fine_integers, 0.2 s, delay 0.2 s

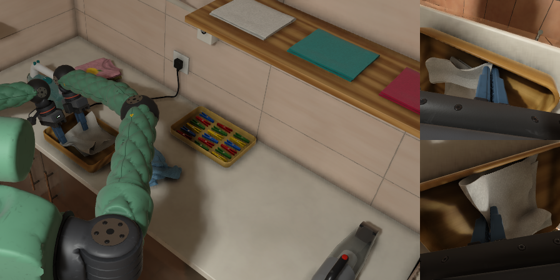R 902 59 36, -29 -32 -90, -52 -73 43, 4. L 817 119 36, -22 -38 -90, 52 74 -44, 2. Base. Camera -510 -412 1340, 73 -1 -68, 6 -99 8
90176,5940,3557,25842,-8414,-2583,404,81709,11868,3561,-8802,-28362,6738,230,0,0,0

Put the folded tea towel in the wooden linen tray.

90372,5999,3474,25831,-8407,-2566,574,81737,11995,3435,-8812,-28319,6684,429,7,8,5
